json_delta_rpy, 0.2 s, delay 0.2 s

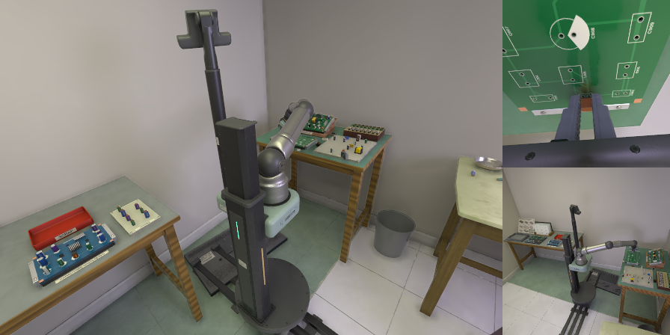R 670 397 33, 0 49 -87, -100 0 0, 13. Base. Camera -602 -510 607, 63 61 -47, 66 -75 -8

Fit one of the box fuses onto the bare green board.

{"arm": {"position": {"x": 0.1, "y": -0.1, "z": -1.2}, "grip": 0.00}}
